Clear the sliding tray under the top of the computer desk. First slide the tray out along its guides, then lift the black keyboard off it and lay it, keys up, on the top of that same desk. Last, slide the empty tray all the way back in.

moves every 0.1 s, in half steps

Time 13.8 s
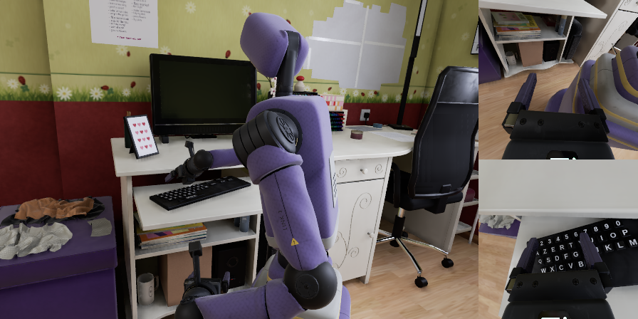C515 R448598516444560557577512563068e527562508 L491617410510524597599491492068e534578355

R490528514515482477500
R497514505507490491500
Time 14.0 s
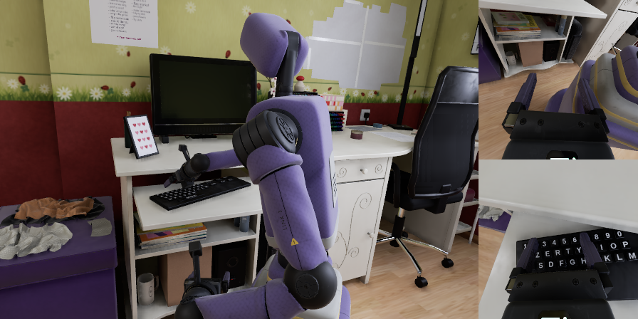C515 R446602518445561557573501569068e525562507 L491617410510524597599492492068e534578355

R500502500502496498500
hold
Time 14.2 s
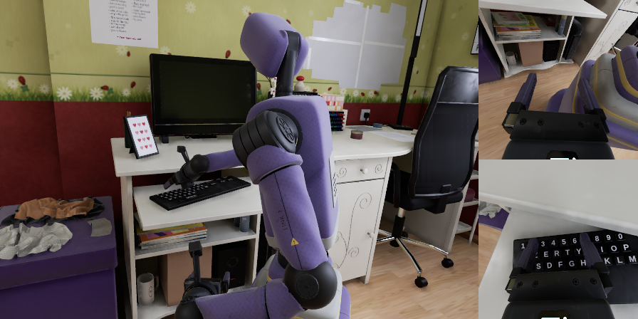C515 R446602518445561556571500570068e525562507 L491617410510524597599492492068e534578355

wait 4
R502498498
hold
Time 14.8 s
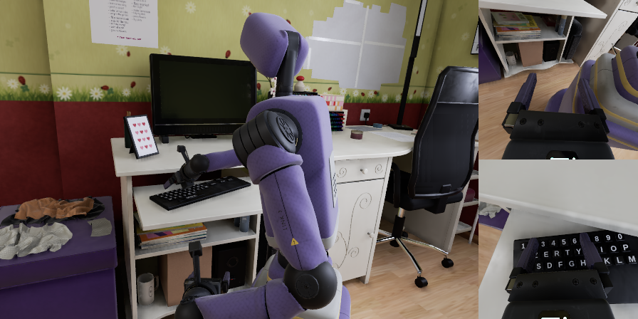C515 R446602518445562556571500570068e525562507 L491617410510524597599491492068e534578355

hold
hold
R498500502498500498500
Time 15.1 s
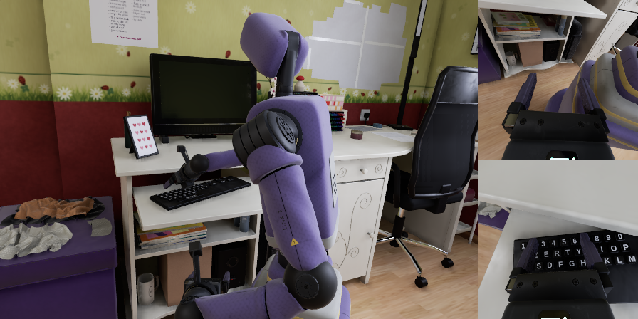C515 R446602518445562556571500570068e525562507 L491617410510524597599491492068e534578355

R493506505493500495500
R485514510
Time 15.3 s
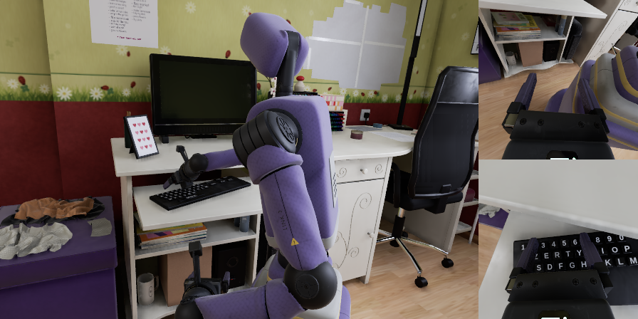C515 R445603519446563555571500570068e524562507 L491617410510524597599492492068e534578355

R482520517497500496500
R481522519
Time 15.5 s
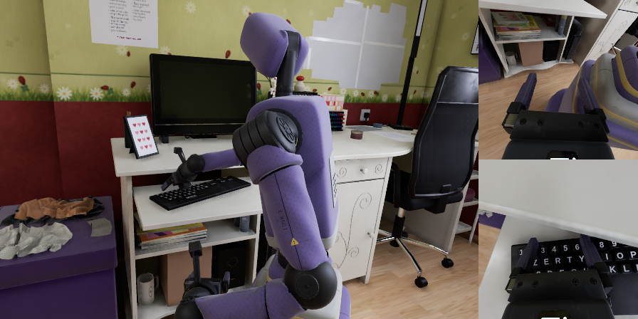C515 R443605521447565554571500570068e522562506 L491617410510524597599491492068e534578355

R484522517500498500500 L498500500500500502472
R495516505500496500500 L483502507493494507500
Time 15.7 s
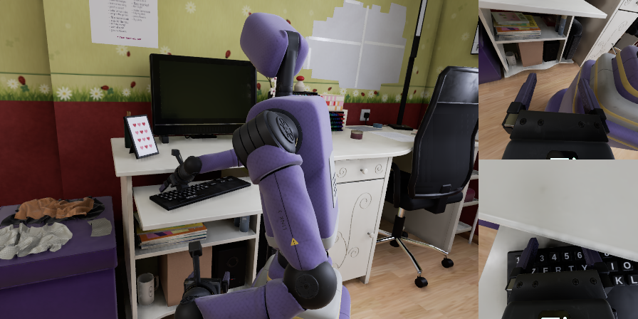C515 R441608522447566554571500570068e520563504 L491617410510524597599492492068e534578355

R509506491500494500500 L464504514486488514500
R524500470500490500500 L441506524478482526500
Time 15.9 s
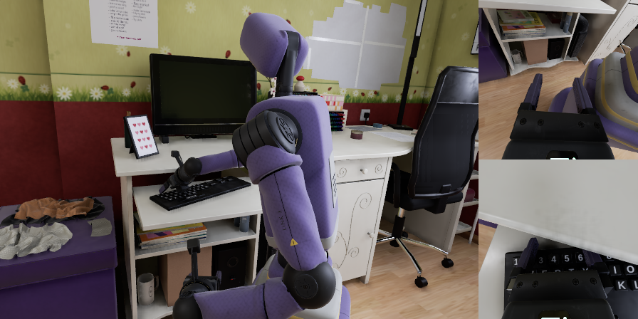C515 R441609522446566552570500572068e521563505 L487618411504530595600497497043e534578356

R537502456500486500500 L420510533469476535500
R544502448500482500500 L408510535466472542500
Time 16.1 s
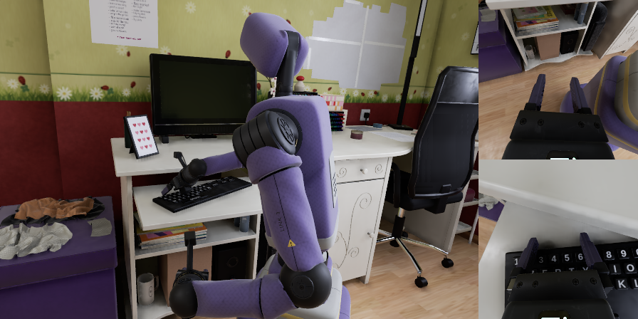C515 R445609517443565550566500575068e525563506 L478619415492540591599509505040e533580358

R550502443500478500500 L406506535465472544500
R552502443500478500500 L417502536463478546500
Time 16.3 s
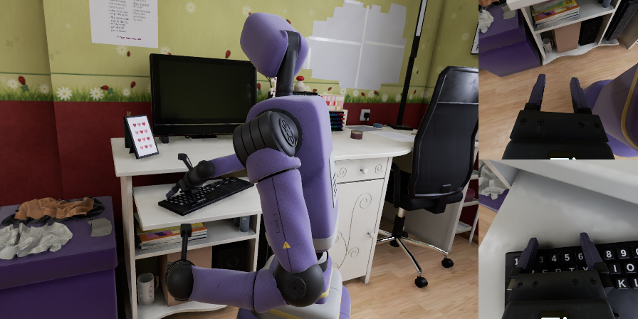C515 R450609511439565545559500580068e530563508 L468620419476549584596526512040e531583362

R552502447498478498500 L429498536461484549500
R551504453498478498500 L445496539463490550500
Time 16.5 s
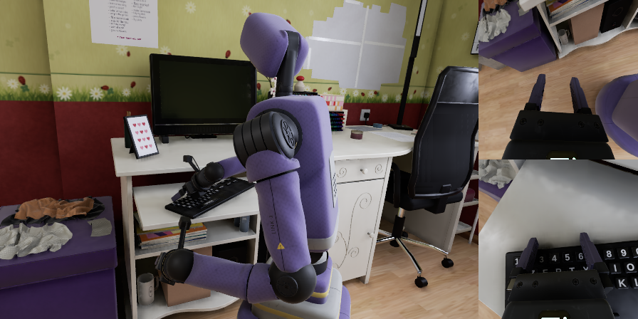C515 R454609507436565542554500584068e535562510 L461620422466554577591540513040e529585367

R550504458500480500500 L463492544466498552500
R541504465500484500500 L488488555472508555500
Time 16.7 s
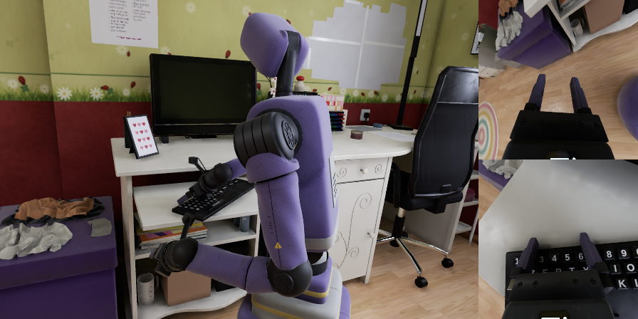C515 R459609502433565536547500588068e539561511 L456620426453556568581558508040e529586373

R530500473500488498500 L512486563481518556500
R516484485 L535484569491524556500
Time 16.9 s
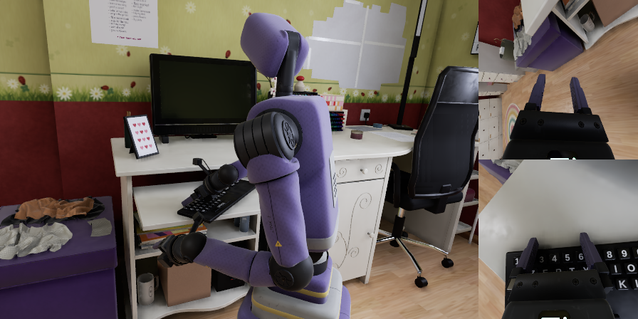C515 R464609498431565532542500591068e542561512 L456618435444550566564577496040e531586376

R504466499 L556482570501530555500
R507456521500508500500 L573480565510532551500
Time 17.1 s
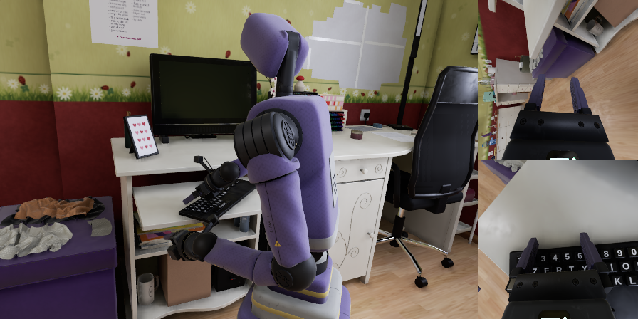C515 R464607498431565531541500591068e542559513 L459617441442542570550586490040e532586374

R519456542500518500500 L582478560516530548500
R532456562500526500500 L587480553519530546500
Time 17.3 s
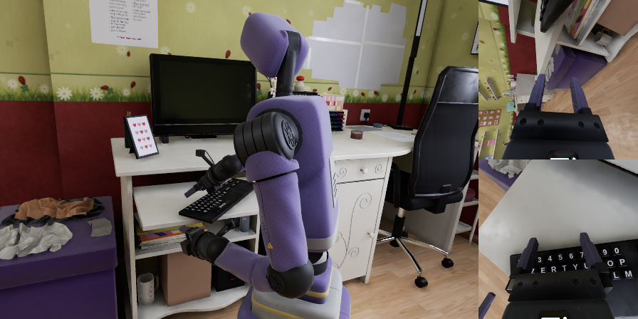C515 R466601503433565535547500588068e544555515 L470614450444524579527596490040e529586369

R540460573500530500500 L586480545519528542500
R536470563500526500500 L570484531515524532500
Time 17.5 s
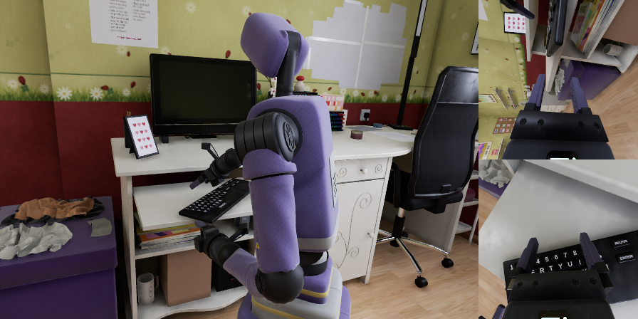C515 R470596511438566542557500582068e548550517 L479612455450510586511599495040e523586366

R525478545500520500500 L550490522512518522500
R514488522502512500500 L526496510508510511500
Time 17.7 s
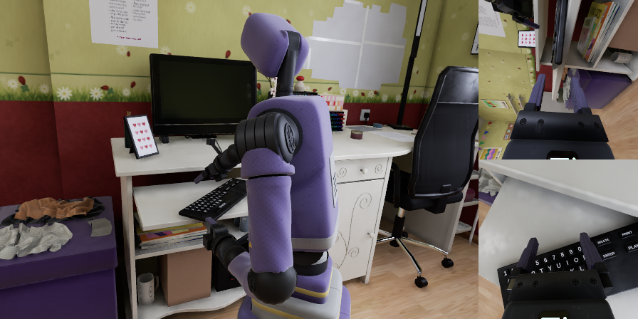C515 R473594515440566546561501579068e550547517 L483611457454503589503600498040e520586366

R505494505 L509498503503504504500
hold
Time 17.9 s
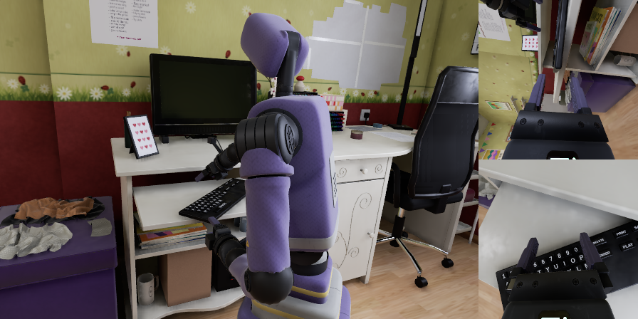C515 R474594517442566548564500577068e550547518 L485611458456500590500600500040e520586367

hold
hold
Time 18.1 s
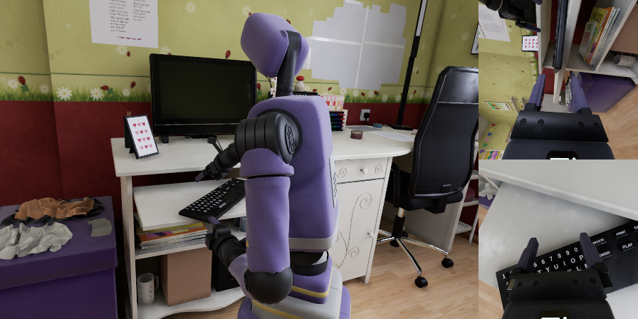C515 R474593517442565548564500577068e550547518 L485611458457500590500600500040e520586367

L494496515
L489496530500502500500
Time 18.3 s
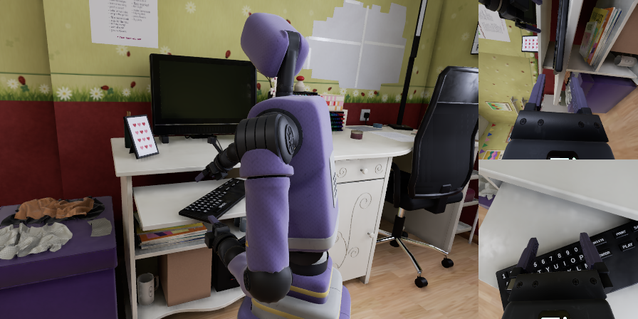C515 R474593517442565549564500577068e550547518 L485610460457500590500600500040e519587368

L484498537
L484498539
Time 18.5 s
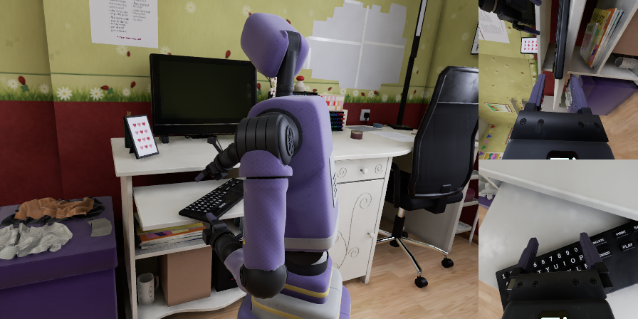C515 R474594517442565549564500577068e550547518 L483610464457500591500600500040e518588372

L484498537
L487498530
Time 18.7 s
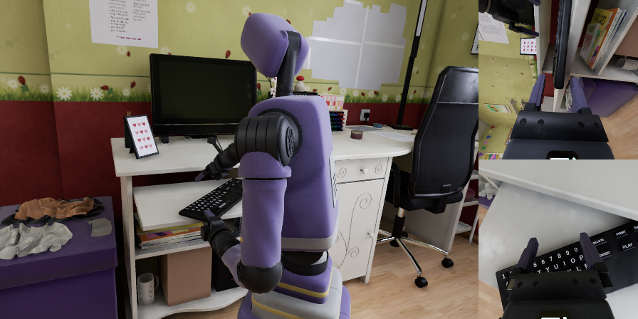C515 R474594517442565548564500577068e550547518 L481610470458500591500600500040e516589376

L493498517
hold
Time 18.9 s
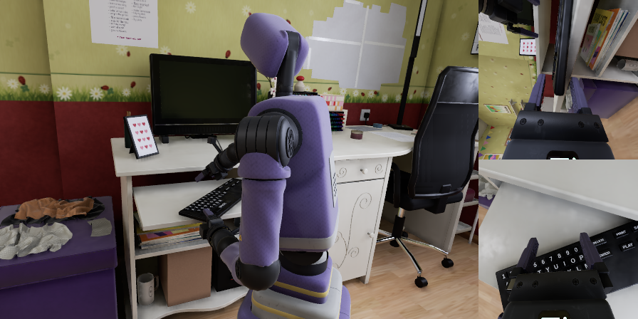C515 R474594517442565548564500577068e550547518 L480610471458500591500600500040e516589378

hold
L500498498500500500460
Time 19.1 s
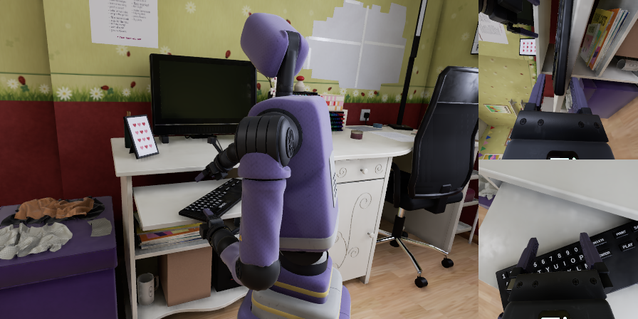C515 R474593517442565548564500577068e550547518 L480610471458500591500600500040e516589378

L500498498
hold
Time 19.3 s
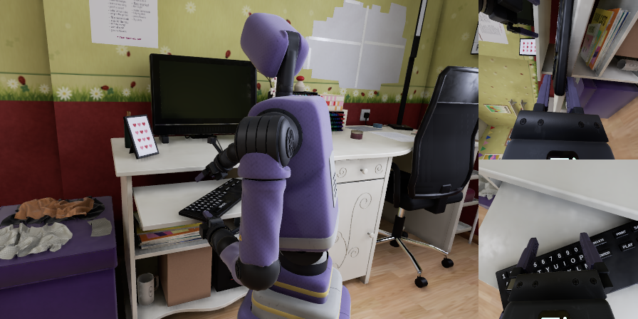C515 R474594517442565548564500577068e550547518 L480610471458500591500600500023e515589378

hold
hold
L502498498
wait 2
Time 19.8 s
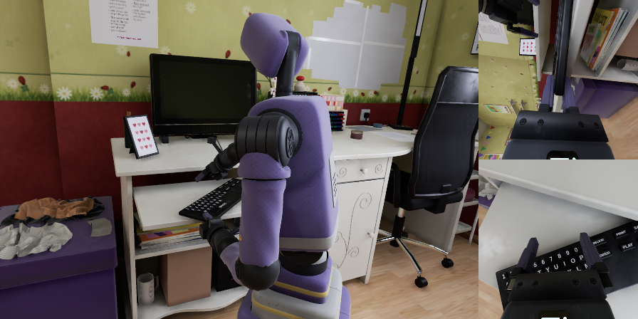C515 R474594517442565548564500577068e550547518 L480610471457500591500600500013e516589378

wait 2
L501498496
hold
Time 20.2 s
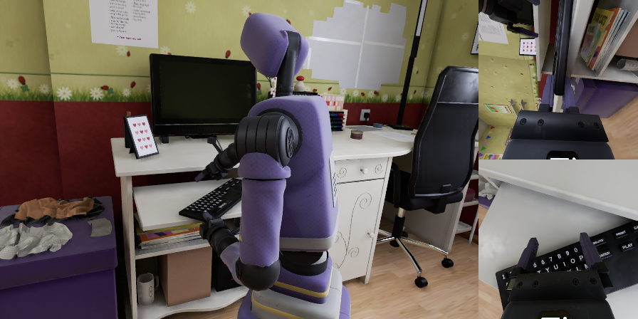C515 R474594517442565548564500577068e550547518 L480610471457500590500600500013e516589378

hold
hold
L492496487
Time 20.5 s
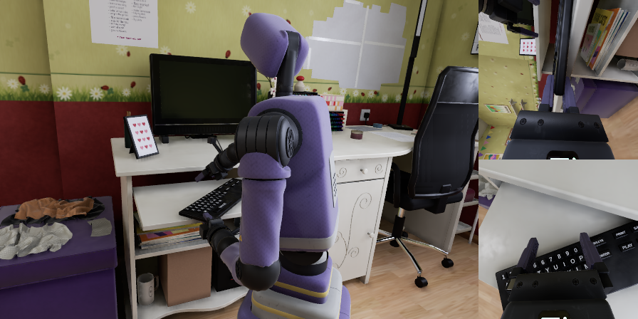C515 R474594517442565548564500577068e550547518 L480610471457500590500600500013e516589378

L484496474
L472496462
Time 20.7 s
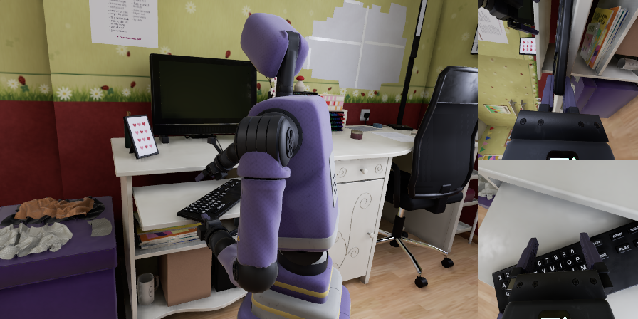C515 R474594517442565548564500577068e550547518 L478610468458500591500600500013e514589375

L464496451
L457494444
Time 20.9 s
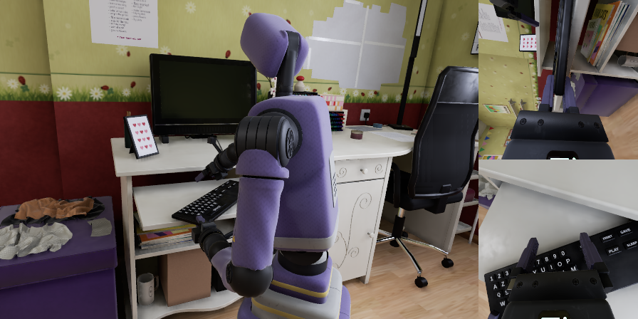C515 R474594517442565548564500577068e550547518 L474610463459500591500600500013e510588370

R501498496498500502472 L454496442
R503498479495502509500 L454496441502496500500
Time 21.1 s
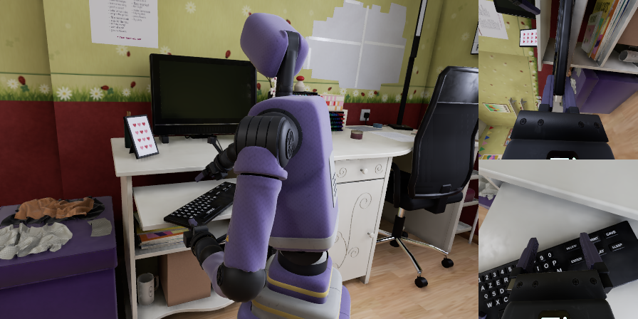C515 R474594517442565548564501577068e550547518 L470610457459500591500600500013e506586365

R504500459489506520500 L456496438
R503502433483510535500 L456496438500494500500
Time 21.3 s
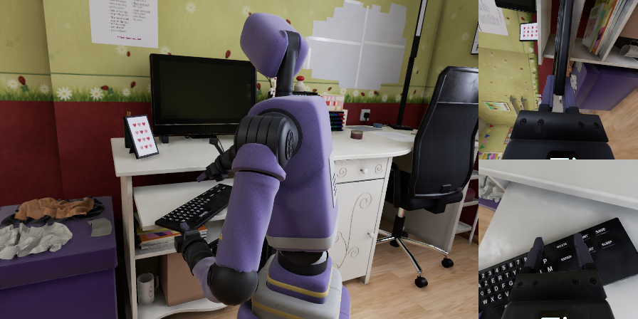C515 R474594513438563547565508575043e551548517 L465610450458500591500600500013e503583360

R506502410477514546500 L456496440
R506502400472516551500 L456496440
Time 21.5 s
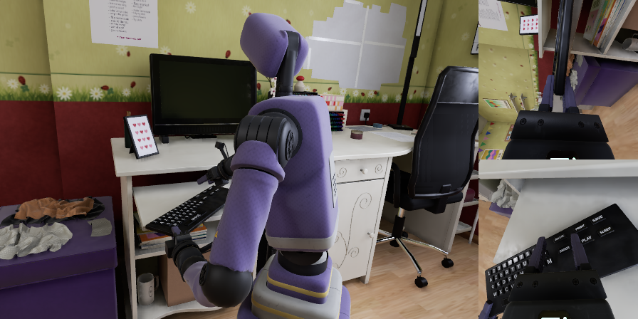C515 R475594503430556545566526570040e551554515 L460609443457501590500600499013e500580356

R506506398468514552500 L456498438502496502500
R506510400466512552500e498574452 L456498442
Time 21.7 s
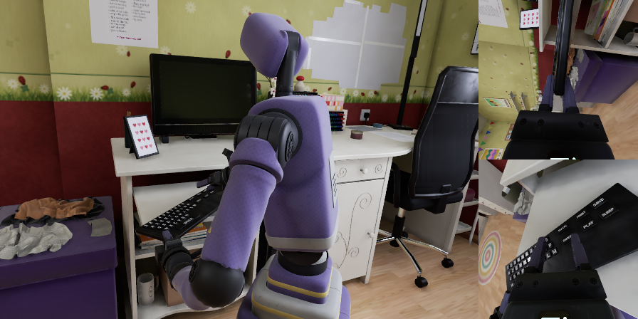C515 R475594495425549544564542564040e551562511 L456609438457501590500600499013e497577353

R507512402464512552500e499572443 L461498447500496500500
R506518410463512550500 L471496456500496500500
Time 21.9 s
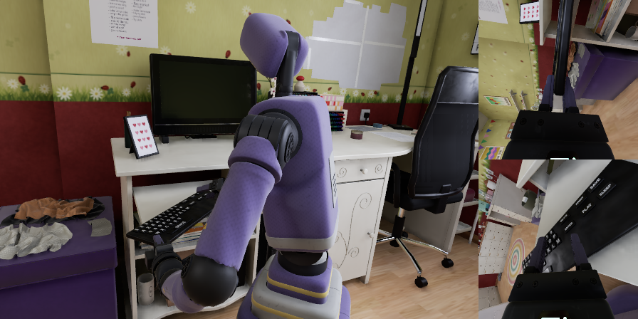C515 R476596482417537541555566551040e551570504 L451610431456501590500600499013e494574350

R506524422463510550500 L479496469
R506530436462510551500 L490498485
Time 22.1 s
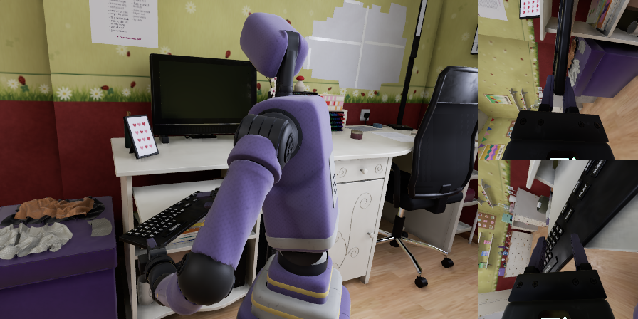C515 R476599473413526541542582539040e552576497 L448609427455501589500600499013e493573349

R504534449461510549500
R502538461461510547500 L502498500502498500500
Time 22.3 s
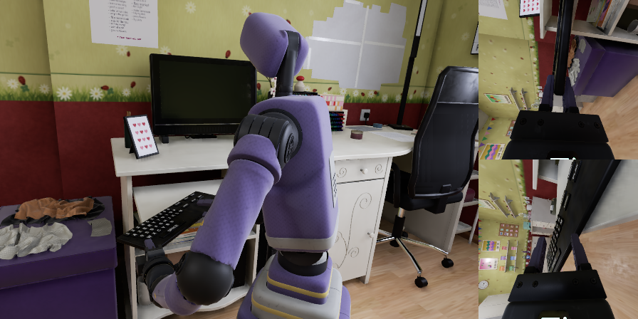C515 R477602468411518541531591528040e553581490 L448610427455500589500600500013e493573349

R502538471463510544500
R503532481471508535500
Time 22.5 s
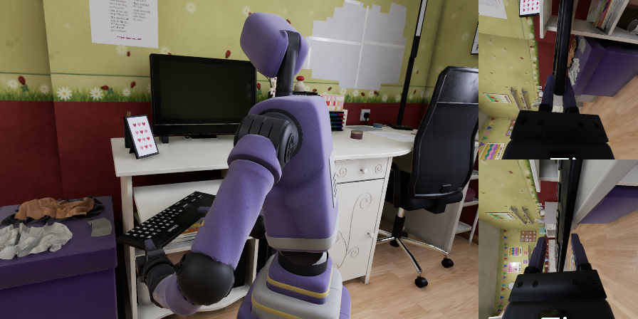C515 R477607464410506544511599510040e552584484 L448610426454501589500600500013e493573349

R502522489479504524500 L500496502
R501510496490502512500
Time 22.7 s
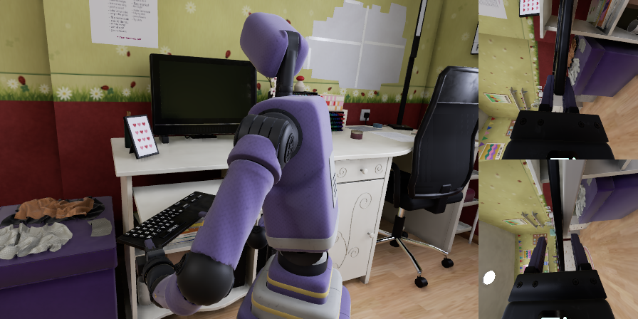C515 R477610462411501545502600502040e551585481 L448610427454501589500600500013e493573349

R500502500497502505500
hold
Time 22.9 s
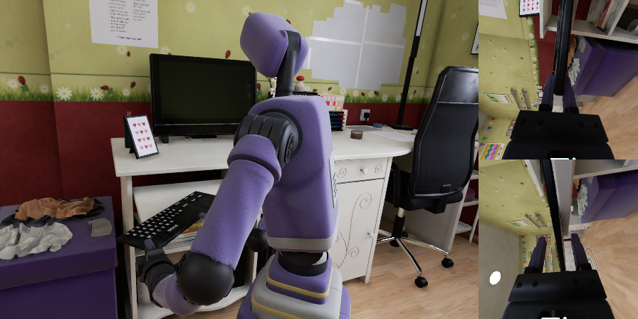C515 R477610462411500545500600500040e550586480 L448610427454501589500600500013e493573349

hold
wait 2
R502500502 L502496502
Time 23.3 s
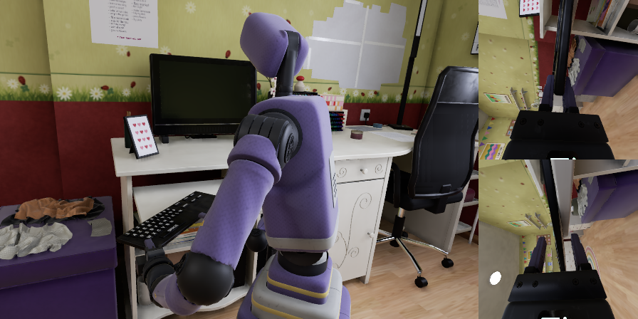C515 R477610462411500546500600500040e550586480 L448610427454501589500600500013e493573349

R503500504 L503496504
hold
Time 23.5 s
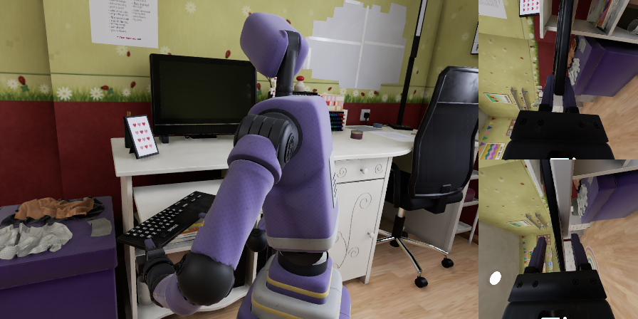C515 R477610463411500546500600500040e550586480 L448610427454501589500600500013e494573349

hold
hold
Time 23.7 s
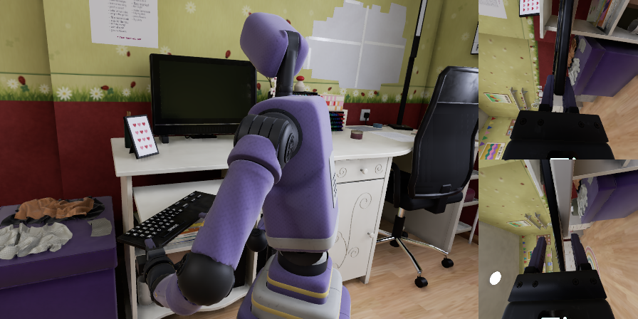C515 R477610463411500546500600500040e550586480 L448610427454501589500600500013e494573349

R495498507
R486498514500502500500e485498508
